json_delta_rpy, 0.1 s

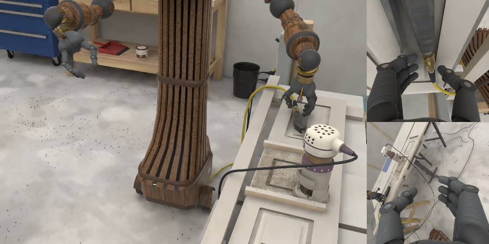R 729 -55 1082, 40 73 -55, 50 -68 -54, 44, tips 0 -32 145, 23 30 147, 0 30 147, -23 30 147. L 339 634 888, -32 -6 -94, -5 -100 8, 40, tips 0 30 145, 23 -30 146, 0 -28 147, -23 -28 146. Camera 1917 706 1611, -84 -29 -47, -34 94 3

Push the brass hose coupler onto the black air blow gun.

{"left": {"position": {"x": -0.2, "y": -0.3, "z": 2.1}, "grip": 0.36, "thumb": {"thumb_x": 0.0, "thumb_y": 1.2, "thumb_z": 0.0}, "index": {"index_x": 0.0, "index_y": -1.5, "index_z": -0.3}, "middle": {"middle_x": 0.0, "middle_y": -1.6, "middle_z": 0.0}, "ring": {"ring_x": 0.0, "ring_y": -1.4, "ring_z": 0.0}}}
